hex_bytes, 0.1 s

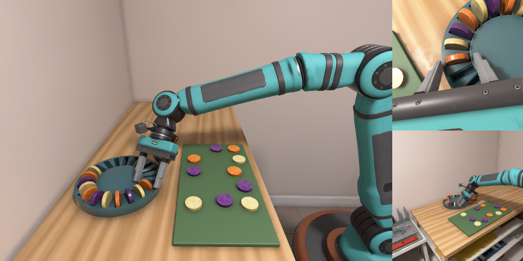R -134 413 498, -26 77 -58, -91 0 41, 58. Base. Camera 455, 1 45 89, 100 -1 0

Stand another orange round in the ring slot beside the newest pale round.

8317F87B67FE7C67FF792800800800
